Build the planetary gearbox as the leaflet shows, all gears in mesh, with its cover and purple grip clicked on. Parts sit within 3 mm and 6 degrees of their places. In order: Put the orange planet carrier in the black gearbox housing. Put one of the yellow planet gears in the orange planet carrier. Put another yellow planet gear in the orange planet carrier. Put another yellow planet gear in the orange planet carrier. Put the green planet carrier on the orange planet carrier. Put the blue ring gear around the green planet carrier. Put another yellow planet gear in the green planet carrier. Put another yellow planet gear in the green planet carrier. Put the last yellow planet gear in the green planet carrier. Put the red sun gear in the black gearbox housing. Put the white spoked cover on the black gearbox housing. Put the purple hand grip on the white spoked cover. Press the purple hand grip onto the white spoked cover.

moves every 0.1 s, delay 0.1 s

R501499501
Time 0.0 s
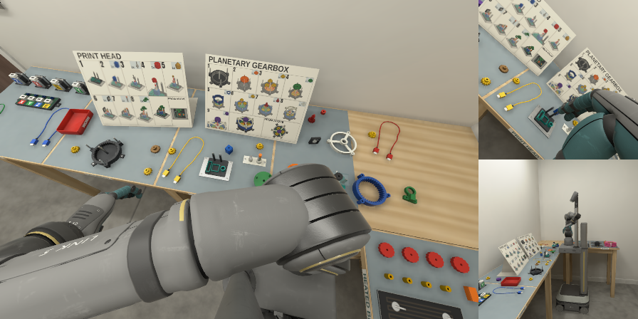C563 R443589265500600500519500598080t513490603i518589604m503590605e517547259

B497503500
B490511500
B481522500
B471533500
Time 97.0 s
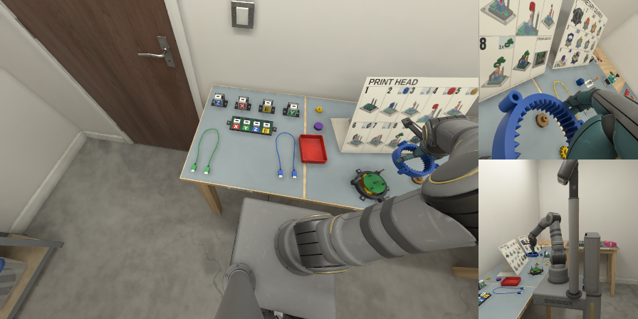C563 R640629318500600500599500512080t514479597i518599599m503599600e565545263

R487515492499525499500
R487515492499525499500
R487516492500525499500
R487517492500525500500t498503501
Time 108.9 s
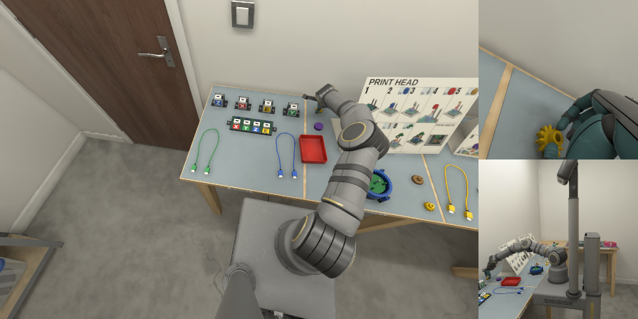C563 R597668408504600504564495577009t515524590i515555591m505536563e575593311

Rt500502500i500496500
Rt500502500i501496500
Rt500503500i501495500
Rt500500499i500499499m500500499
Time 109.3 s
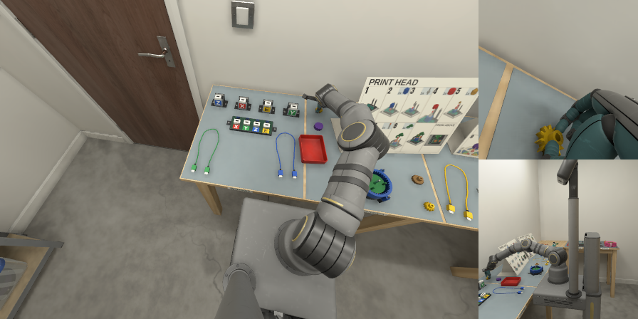C563 R597668408504600504564495577005t515526590i515551592m505536563e575593311

Rt500502498i500498498m500500498
Rt501505497i501496497m500500497
Ri501496498m500500497
Rt501506498i501495498m500500497
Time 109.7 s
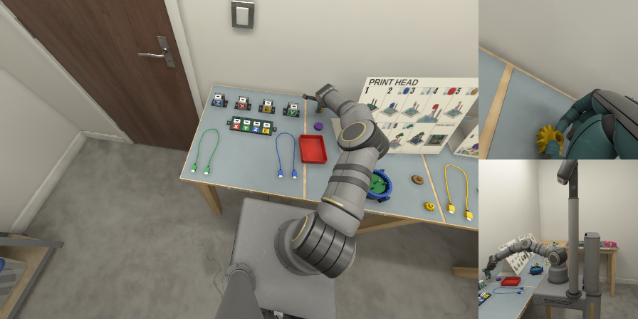C563 R597668408504600504564495577004t515526589i515549591m505537561e575593311

Rm500500497
hold
Ri500494498m500500497
hold
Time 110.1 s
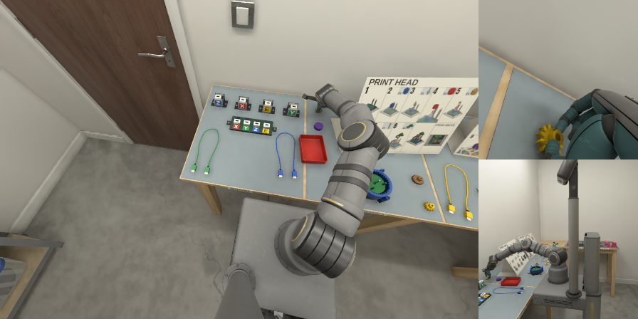C563 R597668408504600504564495577003t515527590i516549591m505537557e575593311

hold
R500489499i501494497m500500498
R499477497
R498462489
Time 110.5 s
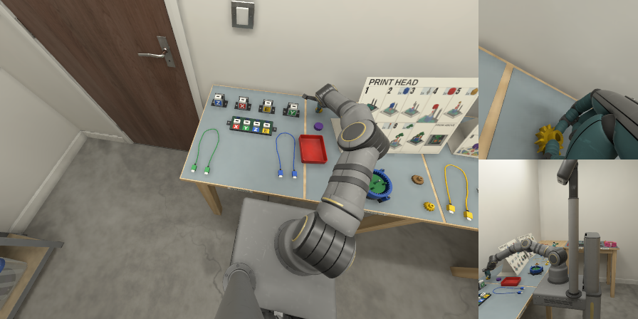C563 R597668408504600504564495577003t515527590i515549591m505537555e575593311

R495453479m500501499e509456477
R493453464
R490460451
R489472440
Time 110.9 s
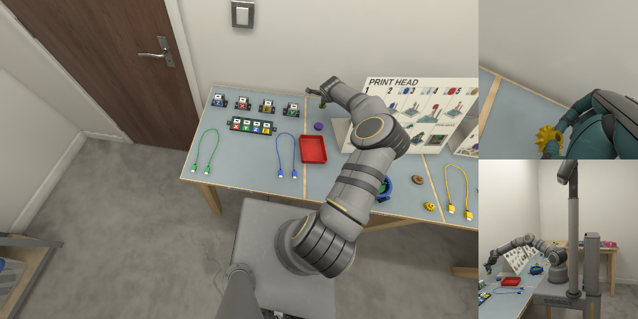C563 R596655403504600504564494577004t515527590i515549591m505537553e577581305

R488483434
R490492431e489451455
R492497430e486457456
R497500430499499501500
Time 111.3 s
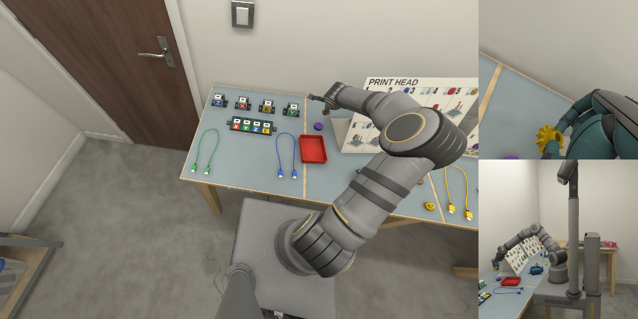C563 R592647381504600505564494577004t515527590i515549591m505538553e575559288

R503500430499498501500
R511500431499496501500
R518500433499495500500
R526500436499494500500
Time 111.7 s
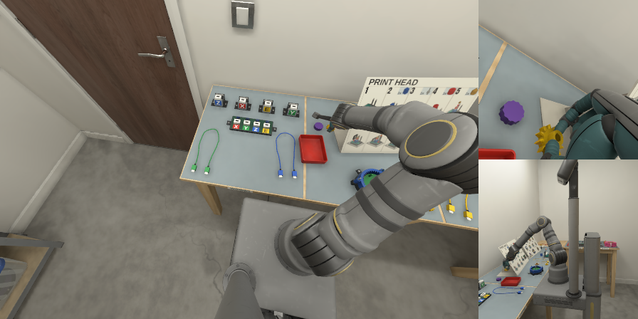C563 R593647361504600505562494578004t515527590i515549591m505538553e570550278

R532500439499493500500
R538500442498492501500
R542500445498491501500
R546499448498490501500
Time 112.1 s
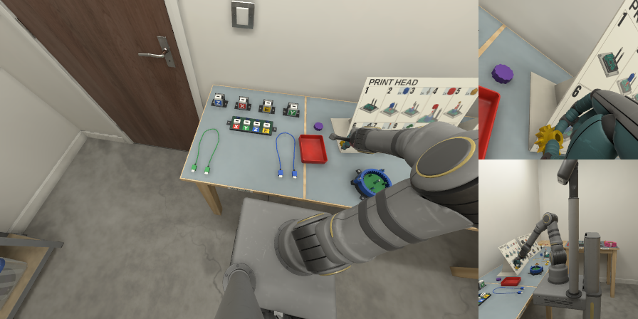C563 R602646342504600505556494582004t515527590i515549591m505538553e565545267

R549499450499490500500
R550498453499490500500
R548500455499491500500
R546501458499491500500
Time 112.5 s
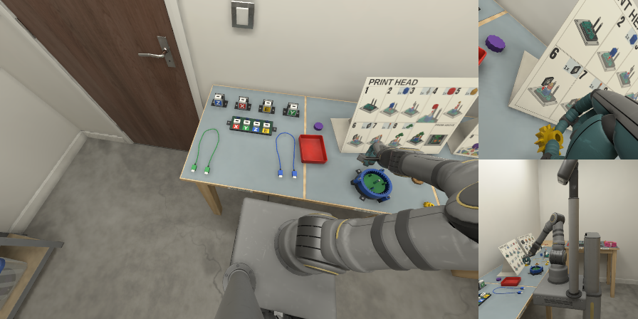C563 R617646326502600504547495588004t515527590i515549591m505538553e571547254

R543504461499492500500
R536508468500493500500
R527511476500495500500e516511492
R516509486
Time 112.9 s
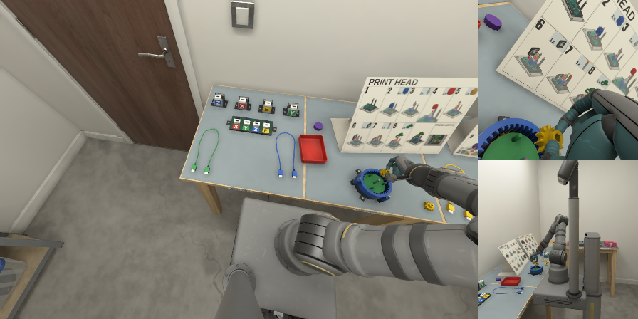C563 R631647313502600503538496592004t515527590i515549591m505538553e577550248

R508505494
hold
hold
hold
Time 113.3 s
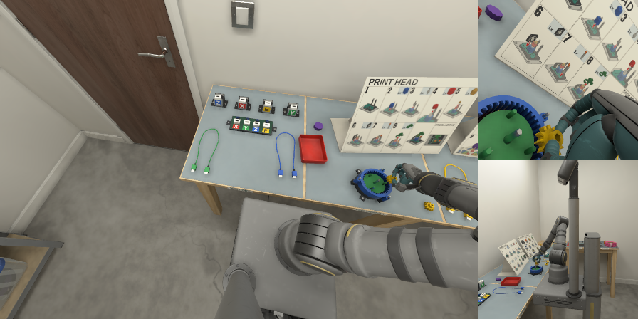C563 R635649309502600504536496593004t515527590i515549591m505538553e580552247

R499509501499500499500
R499517501499501499500
R499523501
R499523500
R500520500
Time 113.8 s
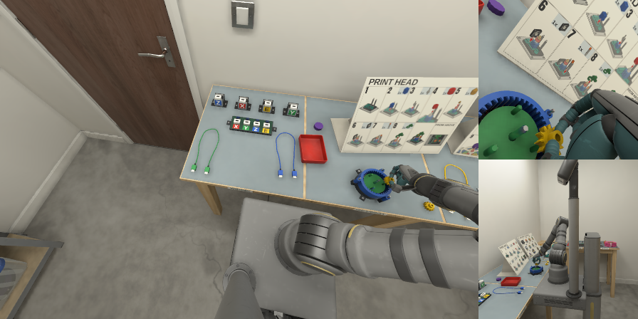C563 R635654309503600503536496593004t515527590i515549591m505538553e583555246

R500517500
R500512501
hold
R500502501
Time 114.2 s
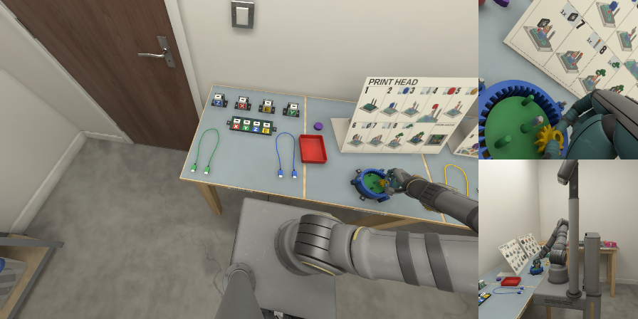C563 R635659309503600503537496593004t515527590i515549591m505538553e586558245

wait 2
Rt500503499i500497498
R500499500t499500500i500499500
Rt500499500i500501500
Rt500498500i500502500
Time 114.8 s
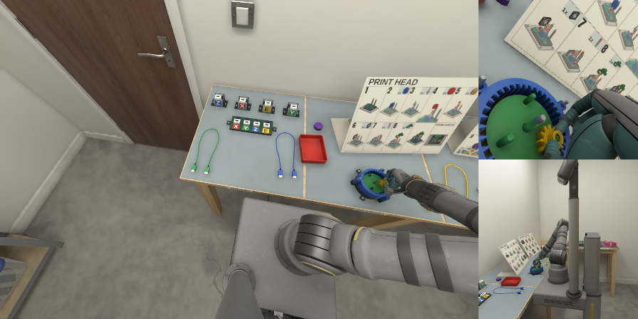C563 R635660309503600503537496593004t515526590i515549591m505538553e587558245

R500499501t501498500i500503500
Rt500497500i499503500
Rt500496500i499505500m500499503
Rt499498500m500500505
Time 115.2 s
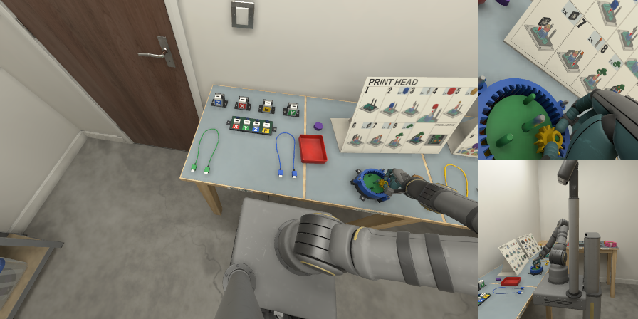C563 R635660309503600503537496593008t515524590i515552592m505538553e586558245

R500497501t499499500i499504500m500500505
R500487501t499498500i499503500m500500505
R503477499500502500500i500503500m500500504
R516475493500508500500t500499500m500500503
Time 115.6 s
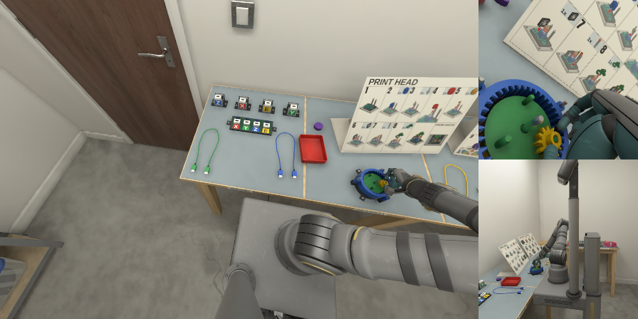C563 R635659309503600503537496593013t514521590i514557592m505537559e586557245

R529479486500515500500m500500502
R541488481501521500500
R546495478501524500500
R547500478501525500500
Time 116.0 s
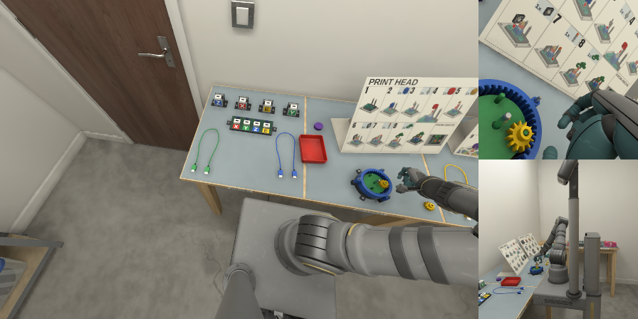C563 R642652306503600503548496588015t514520590i514559592m505537562e582553249

R547503477501526500500
R547504478500526499500
R547505478500526499500
R547505478500525499500
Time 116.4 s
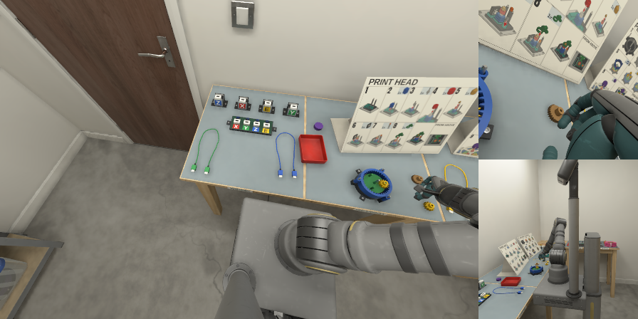C563 R659653297503600503573496568015t514520590i514559592m505537562e586556253

R545508479501524499500
R538513482501520499500
R529517487500515500500
R517514493500509500500
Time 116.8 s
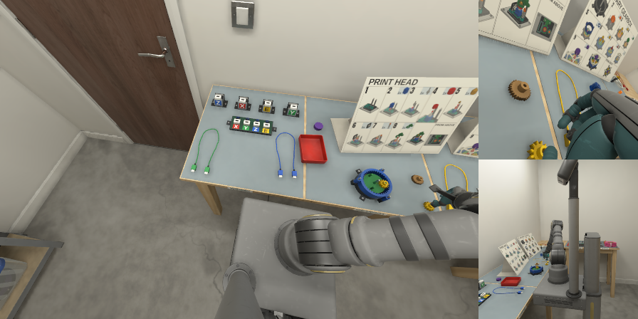C563 R671655291504600503587495549015t514520590i514559592m505537562e589560258

hold
hold
hold
hold
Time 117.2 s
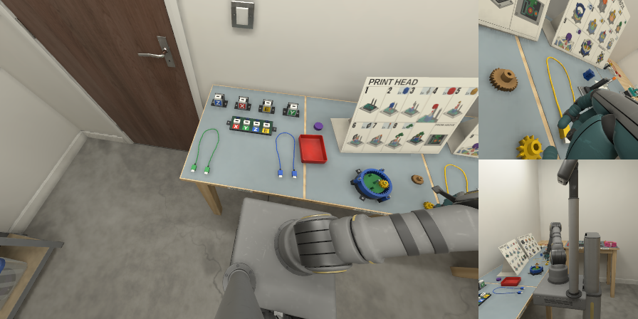C563 R676658289504600503590495542015t514520590i514559592m505537562e592563260

R500509501
R500519501499501499500
R500528501
R500528501
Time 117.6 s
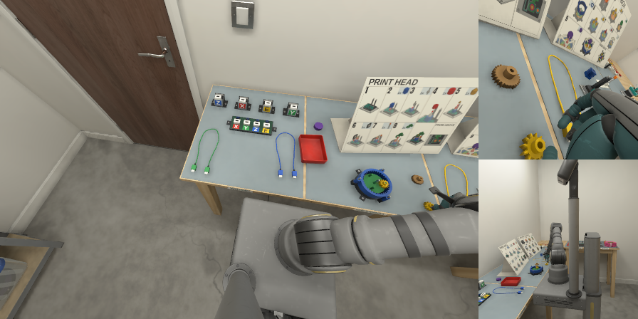C563 R676662290505600502591495542015t514520590i514559592m505537562e593564259

R500520501
hold
hold
R500501501
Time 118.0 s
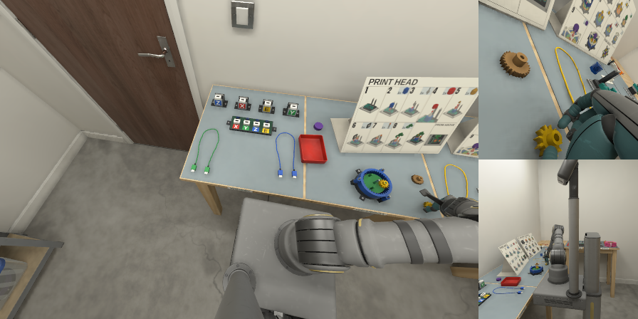C563 R676668290505600502591494542015t514520590i514559592m505537562e597569256

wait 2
Rt500505500i500495500
hold
Rt501504500i501495500
Ri501495500
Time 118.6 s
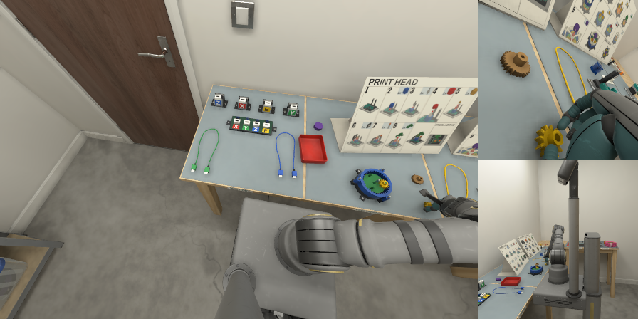C563 R676668290505600502591494542010t514523590i514556592m505537562e597569256

Ri501495500
Rt500501500i500495500
Rt500503500i500495500
Ri500497500
